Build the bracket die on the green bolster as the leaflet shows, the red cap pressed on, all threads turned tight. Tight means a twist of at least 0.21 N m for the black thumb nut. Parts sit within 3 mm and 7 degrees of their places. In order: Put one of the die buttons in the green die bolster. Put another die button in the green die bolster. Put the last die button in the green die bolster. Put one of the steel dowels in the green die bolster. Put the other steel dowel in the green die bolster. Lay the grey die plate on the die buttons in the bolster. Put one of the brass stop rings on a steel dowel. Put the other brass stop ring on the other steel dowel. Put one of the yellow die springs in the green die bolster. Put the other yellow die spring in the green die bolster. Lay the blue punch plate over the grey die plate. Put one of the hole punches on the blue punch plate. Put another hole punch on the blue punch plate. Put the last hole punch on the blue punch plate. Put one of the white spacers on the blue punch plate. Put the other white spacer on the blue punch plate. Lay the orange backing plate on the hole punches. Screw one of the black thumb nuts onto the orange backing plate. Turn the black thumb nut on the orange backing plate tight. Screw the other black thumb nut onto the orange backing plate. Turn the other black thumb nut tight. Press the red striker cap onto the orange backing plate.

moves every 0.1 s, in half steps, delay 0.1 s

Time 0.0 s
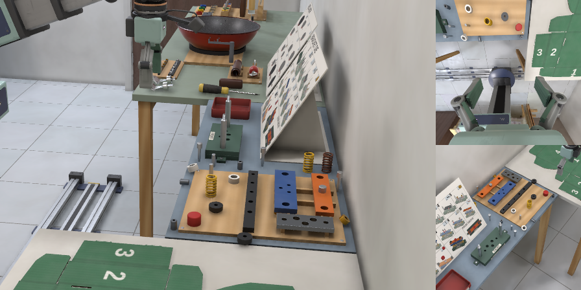C523 R471595553500600500492500400096e449547561

hold
R502504497
R506512490500500500460
R515532479500500500460
R525556466500500500460
R533584457500500500460
R537604452500500500460
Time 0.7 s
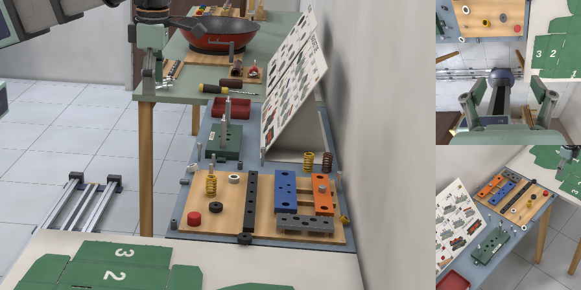C523 R473598551500600500492500400073e450550558

R538618450500502500472
R535626451
R533630454
R530632460
R525634466
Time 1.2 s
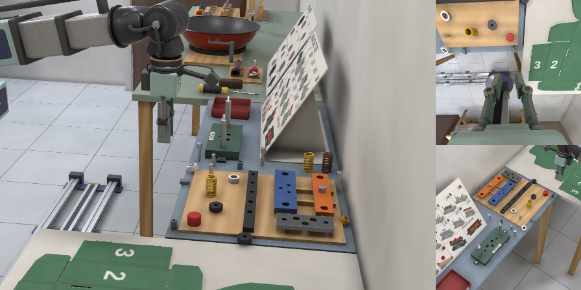C523 R480621541500600500491500400027e457569550

R521636470
R515632476
R510626483
R506604490
R503578495
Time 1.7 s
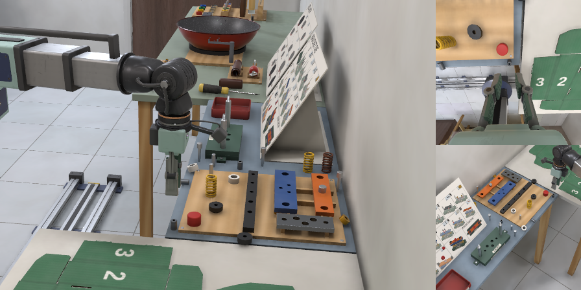C523 R484647536500600500491500400027e461591545

R501548498500502500500
R500526500
hold
hold
hold
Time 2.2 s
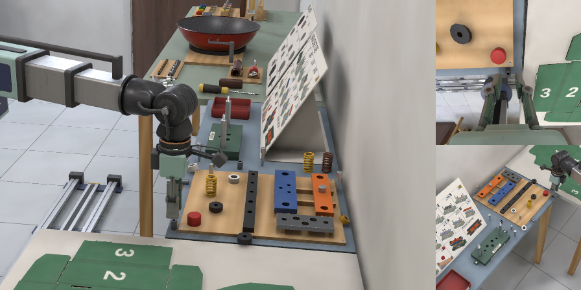C523 R484658535500600500490500400027e461600545

hold
R502504501
R502512501
R502522501
R500530500
R500530500
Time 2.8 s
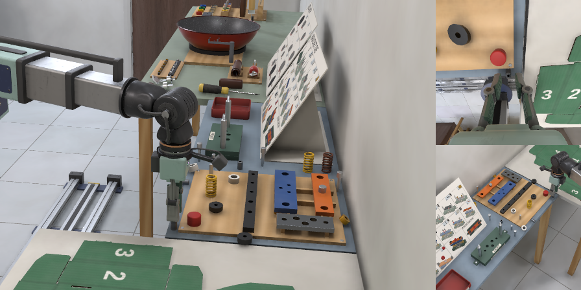C523 R484660535500600500490500400027e461601545

R500524500
R500516500498498499500
R500510500
hold
R500502500500500500500
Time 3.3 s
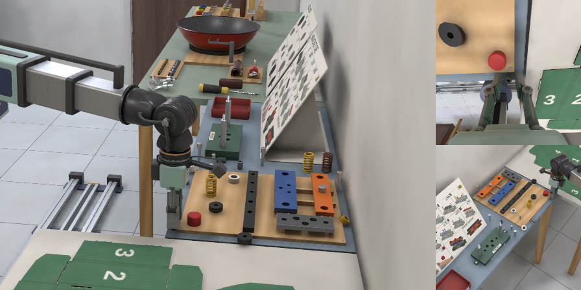C523 R484664535500600500491500400027e461605545

hold
R500500500500500500473
hold
hold
hold
hold
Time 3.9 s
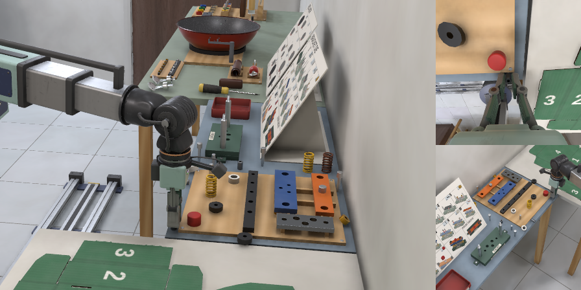C523 R484664535500600500491500400013e461605545

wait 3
R500486500
R500468500
R500436500
R500408500
R502394501
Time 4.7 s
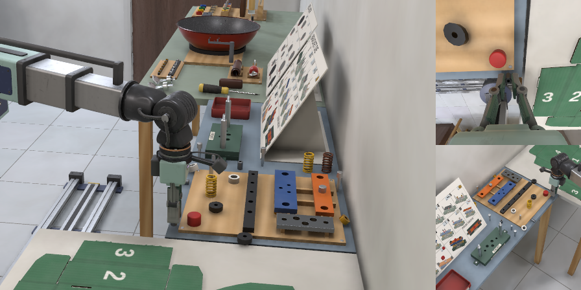C523 R484660535500600500491500400013e461602545

R507398504
R529426518
R556454535
R585478557
R601490576
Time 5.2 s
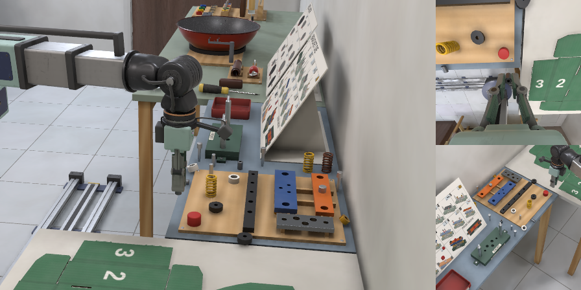C523 R488643537500600500491500400013e464587547

R609494593
R607496604
R602496612
R594498619
R584500627
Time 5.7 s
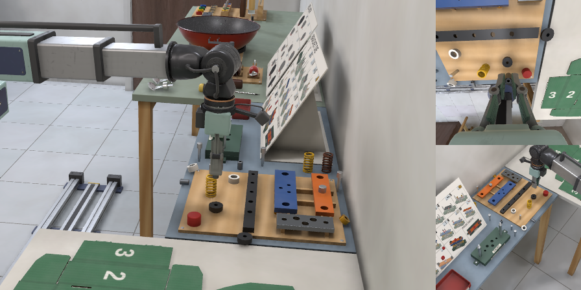C523 R508641555500600499491499400013e484586561

R575502631
R563502638
R554502641
R542504646
R531504648
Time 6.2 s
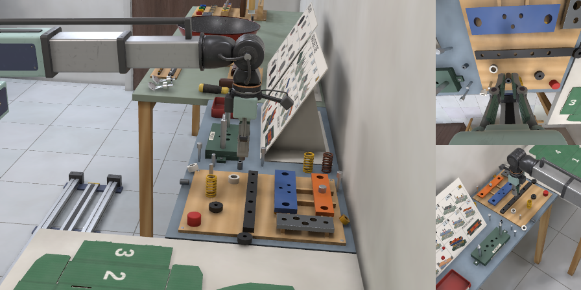C523 R522641581500600499491499400013e497586583

R518506650
R506508650
R495510649
R486510649
R474512649
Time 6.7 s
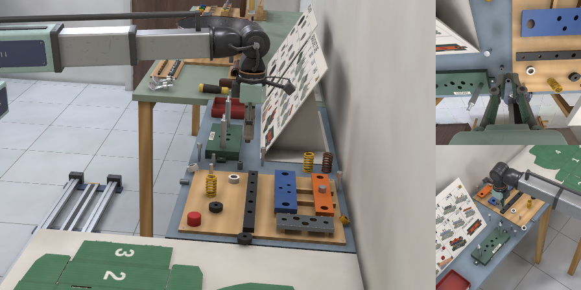C523 R526643610500600499491499400013e501587609

R465514645
R454518639
R450524627
R458538599
R468552567
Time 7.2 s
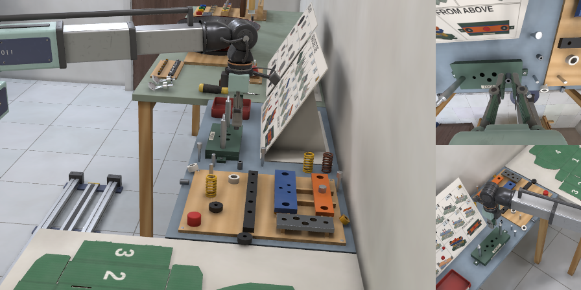C523 R519646638500600499491499400013e494590633

R482556536
R491550515
R497532505
R499518502
hold
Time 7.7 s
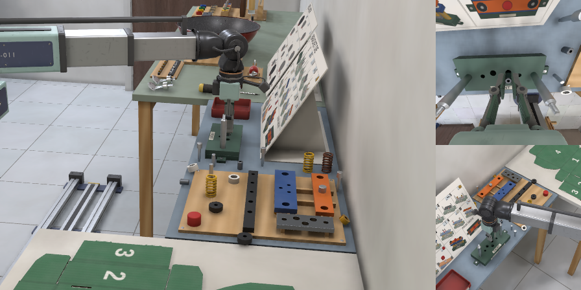C523 R515655646500600500491500400013e491598640

hold
hold
R500502500
R498506499
R498508499
R498510499
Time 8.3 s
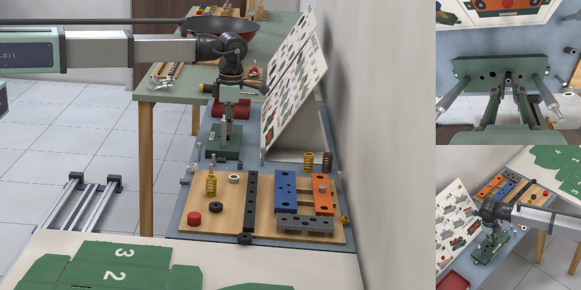C523 R515656647500600500491500400013e491599640

R500510500
R500512500
R500512500
R500514500
R500512500
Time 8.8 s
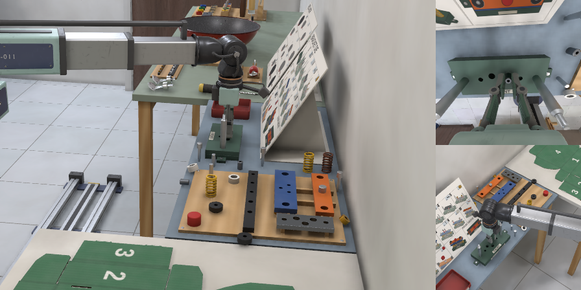C523 R515659647500600500491500400013e490601640

R500512500
R500510500
hold
hold
hold
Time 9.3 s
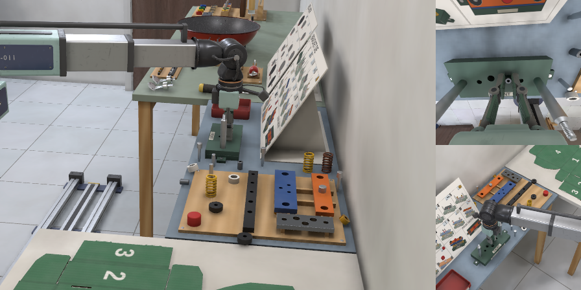C523 R515660647500600500491500400013e490602640

R500500500500500500510
R500500500500500500508
hold
hold
hold
hold
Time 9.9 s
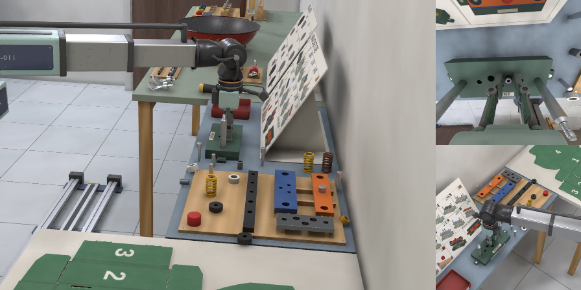C523 R515661647500600500491500400021e490603640

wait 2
R500488500
R500474500
R500446500
R497428501
R484428499
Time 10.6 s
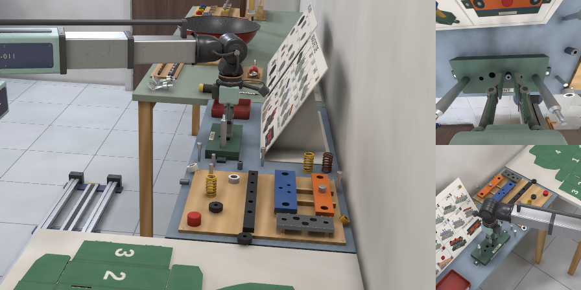C523 R515656647500600500491500400021e490600640

R463444499501500498506
R429466494
R400480487500500496500
R376490476499502494500
R368494463498502492500
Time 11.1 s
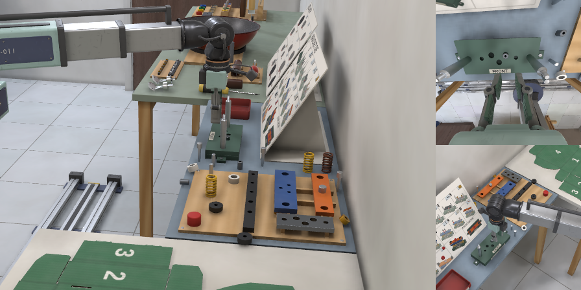C523 R504647645502600500491500400027e481591639

R371496446498500492500
R380500428499500490500
R397502408499500490500
R415506391499500490500
R440508376499500490500
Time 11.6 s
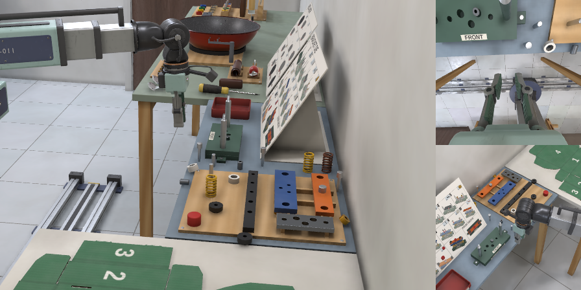C523 R480646633508600499491500400027e453590629

R465512366498500492500
R492514361498500492500
R513518360498502492500
R532522365498502492500
R541528373
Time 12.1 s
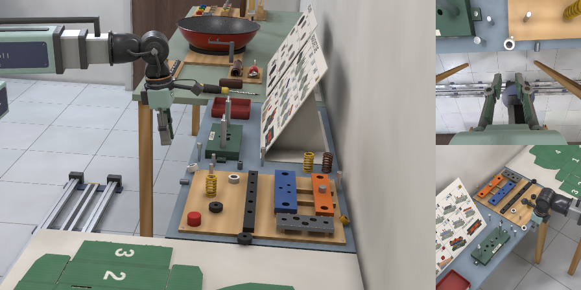C523 R476649607514599499490500400027e443593607

R543538395499500494500
R537546422
R524548454
R514544478
R504530493
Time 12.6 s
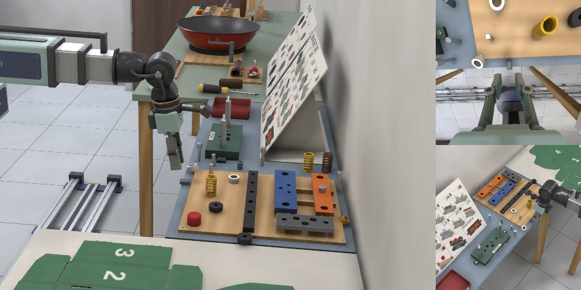C523 R483657589517599499490500400027e448599592

hold
hold
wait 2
R502506501500498500500
R502512501500496500500
R502524501
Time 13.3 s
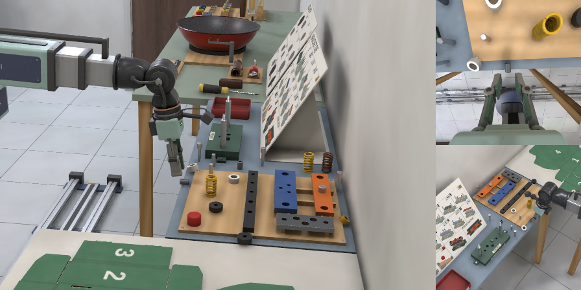C523 R483660589517598498490500400027e448602591

R500534500500496500500
R500534500
R500528500
R500518500
hold
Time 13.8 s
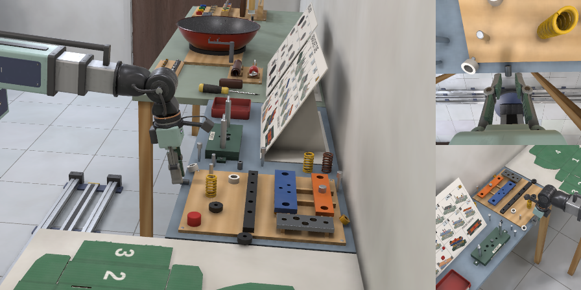C523 R483665589517598499493500400027e449607591

hold
hold
R500500500500500500473
hold
hold
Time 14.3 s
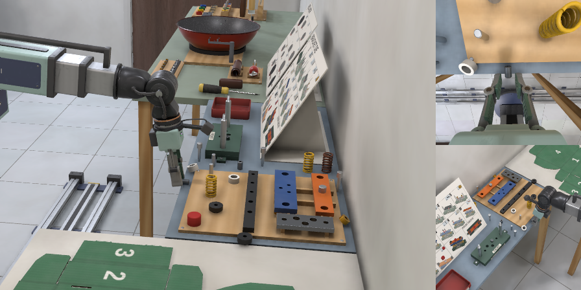C523 R483666589517598499493500400025e449608591

hold
hold
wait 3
R500488500498498499500
R500472504497494498500
R495454527484476495500
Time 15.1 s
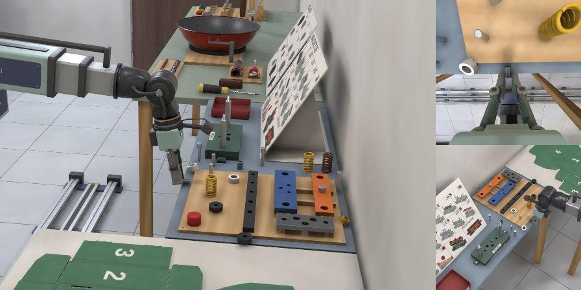C523 R483666589517598499493500400012e449607591

R488442554471458489500
R487444579455440486500
R490452592445428487500
R498464595438424490500
R503472594434422492500
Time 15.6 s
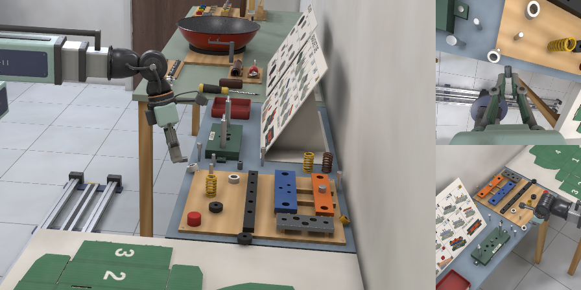C523 R481656601527595482525475406012e442601605

R508478590431424497500
R512484587429426501500
R519486584426430506500
R522490582423432511500
R526490580421436514500
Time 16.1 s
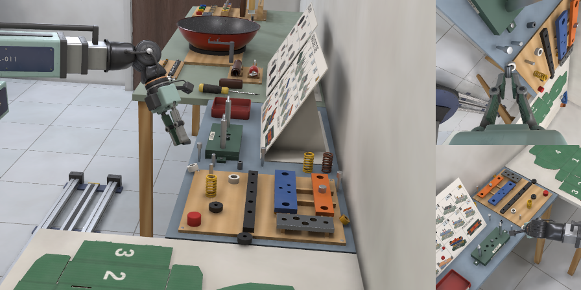C523 R483652618543580458563440450012e436604631

R531492580418440518500
R534494578416444521500
R540494576414448525500
R544496577413454526500
R551498578411458530500
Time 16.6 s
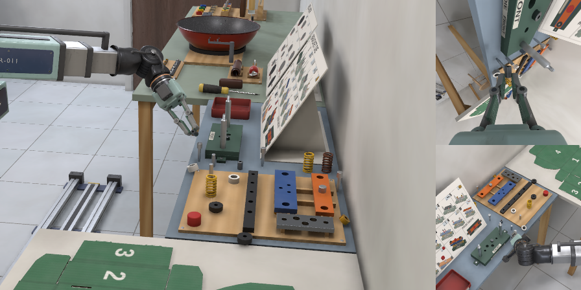C523 R490650633555556438579440515012e437613654

R559502579410464532500
R568506580409470533500
R575514577415476532500
R576520571423482530500
R559528553444488522500
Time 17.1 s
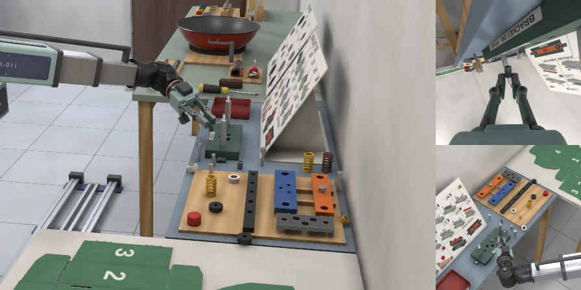C523 R502651649561527426579481559012e446628675

R538532530466492514500
R518526513
hold
hold
hold
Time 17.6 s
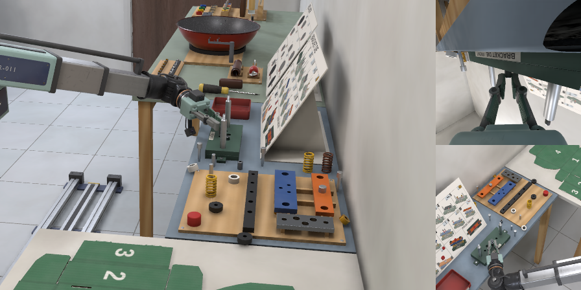C523 R508656654563517424577500564012e453639683

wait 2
R500502500
R500506500
R500510500
R500512500
R500512500
R500510500
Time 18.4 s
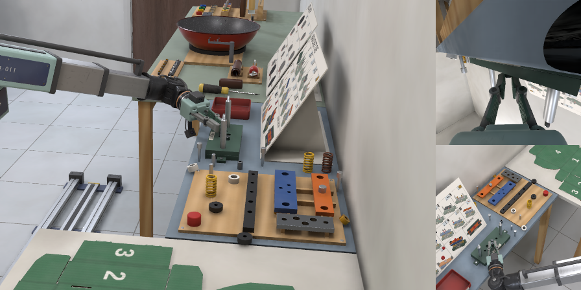C523 R508657654563517424577500564012e453640683

R500510500
R500512500
R500512500
R500512500
hold
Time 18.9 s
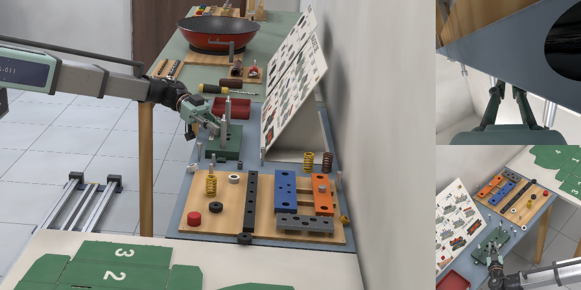C523 R508660654563517424577500564012e453642683

hold
hold
R500502500500500500510
R500502500500500500509
hold
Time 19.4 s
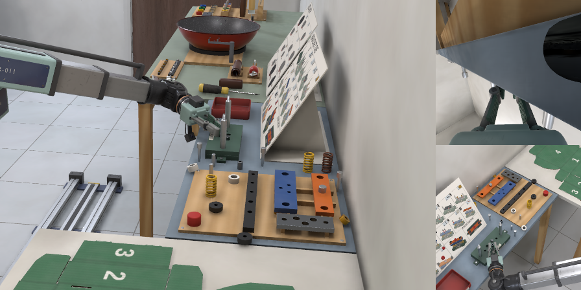C523 R508661654563517424577500564013e453643683

hold
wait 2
R500486500
R500468500
R500442500
R497422498502502501500
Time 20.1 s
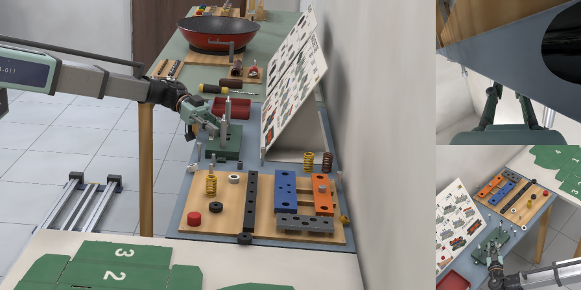C523 R508659654563517424577500564021e453642683

R480428483510502504500
R460448461521502508506
R435472430540504515500
R421488404559508522500
R420496382576512528500
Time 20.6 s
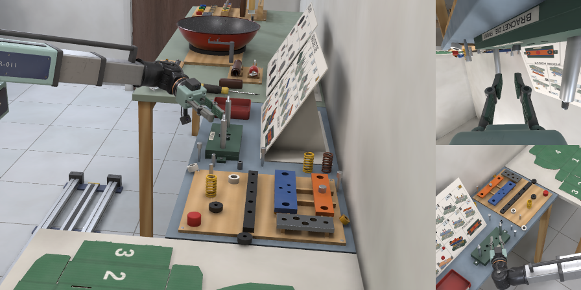C523 R504648649561526426578497563027e449627677

R434502375588518533500
R470506373592522538500
R508508380592526541500
R555510400589528543500
R590510419587530546500
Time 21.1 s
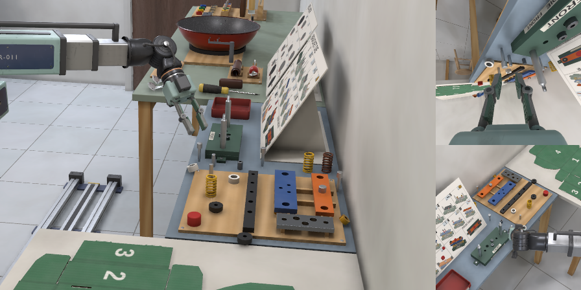C523 R494648625542575448587484547027e447604645

R622512443581532548500
R635516461573530545500
R622524477557524537500
R599530488540518527500
R561538496523510516500
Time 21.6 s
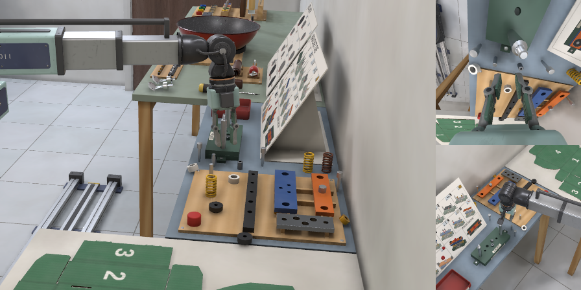C523 R515651613508599490598495521027e486595616

R531540500
R510532499
hold
hold
hold
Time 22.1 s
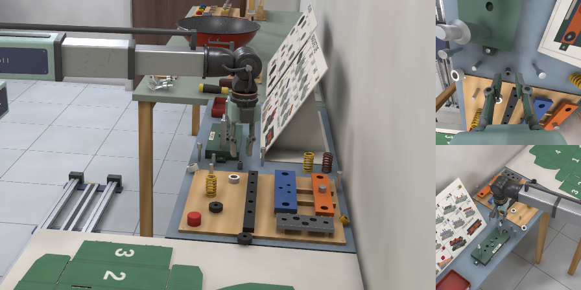C523 R522657613500600500599500517027e498600610

hold
R500506500
R500512500
R500522500
R500530500
R498530499
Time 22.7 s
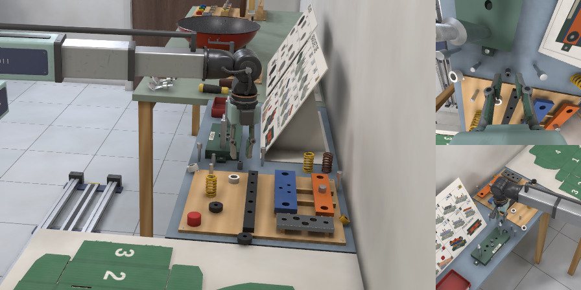C523 R522659613500600500599500517027e497601610

R498526499
R500516500
R500510500
hold
hold
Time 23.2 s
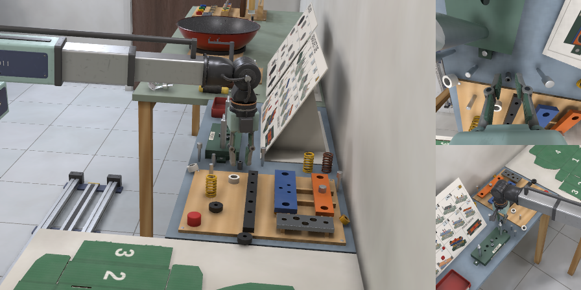C523 R522664613500600500599500517027e497605610

R500500500500500500473
hold
hold
hold
hold
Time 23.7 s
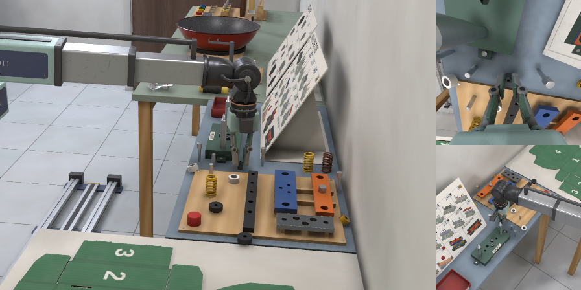C523 R522664613500600500599500517013e497605610

hold
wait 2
R500488500
R501474503
R506452509500504500500
R513436520500510500500
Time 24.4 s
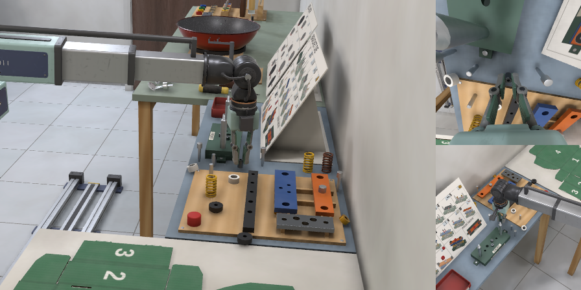C523 R522662613500600500599500517013e497604610

R529436544500522500500
R541444567500534500500
R542458585500542500500
R534470594500546500500
R519480594500548500500
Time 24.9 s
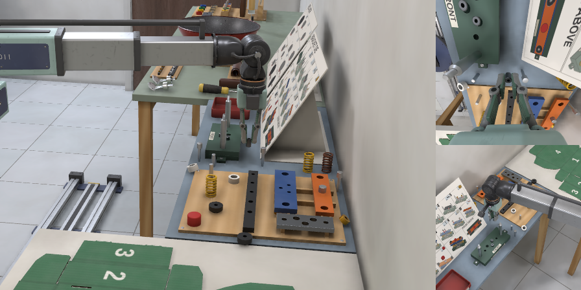C523 R528651623500600500600500499013e503595618

R506488593500548500500
R491494591500548500500
R478498590502546501500
R462504589502546501500
R448510585502546501500
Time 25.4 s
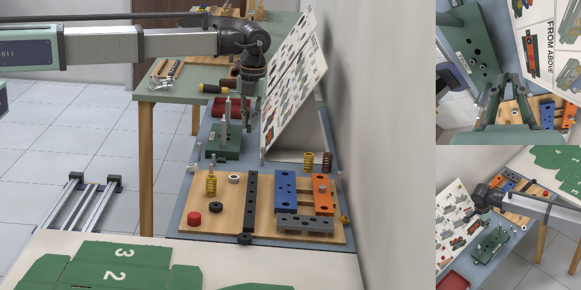C523 R528649641500600500594500467013e504592634

R436520578500544500500
R431528566500538500500
R446534546500526500500
R465534526501516498500
R485526512
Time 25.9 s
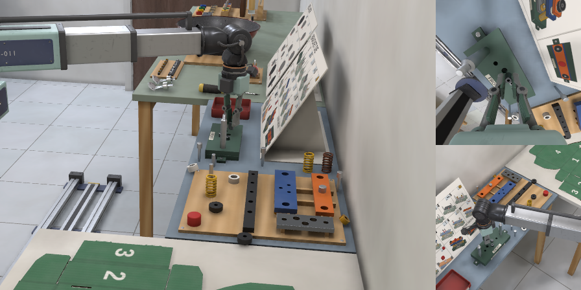C523 R516653655500600500583500444013e494596647

hold
hold
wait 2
R500502500
R499504497
R499508497
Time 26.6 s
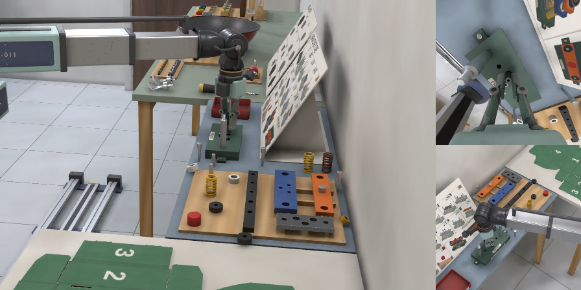C523 R515656656501600500582500442013e491599648

R499510497
R500512500
R500512500
R500512500
R500512500
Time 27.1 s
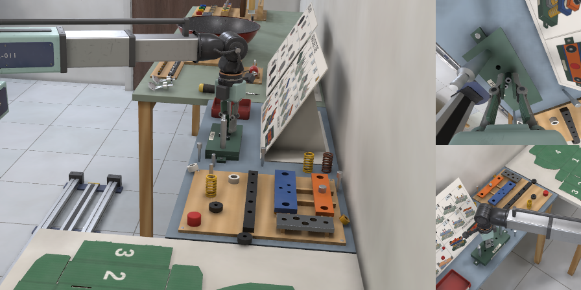C523 R515658655501600500582500442013e491600647

R500512500
R500512500
R500510500
hold
hold
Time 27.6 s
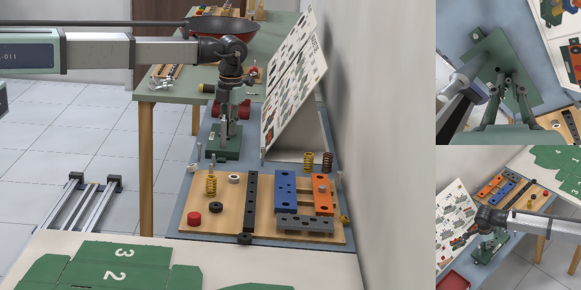C523 R515660655501600500582500442013e491602647

hold
R500500500499500502510
R500500500499500502508
hold
hold
hold
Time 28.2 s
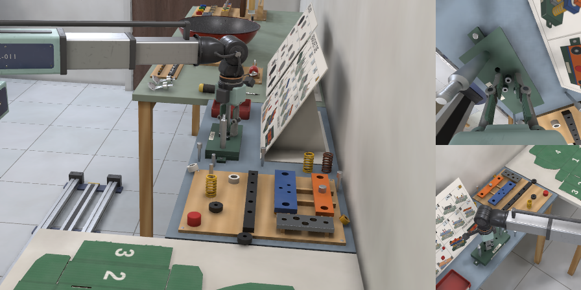C523 R515660655500600500582500442023e492602648

hold
hold
hold
R500486500
R500470500
R500438500
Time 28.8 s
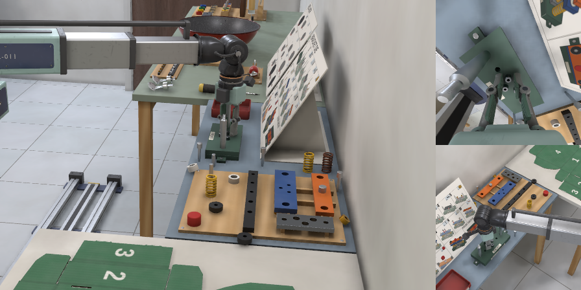C523 R515660655500600500582500442021e492602648

R497416498
R475414487
R451428470500500500503
R424450441
R413468413
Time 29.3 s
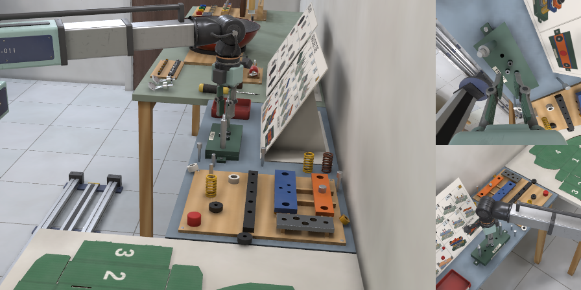C523 R511645653500600500582500442021e489590646

R422484386
R445496368
R479510358
R509522360
R529540381500500500500
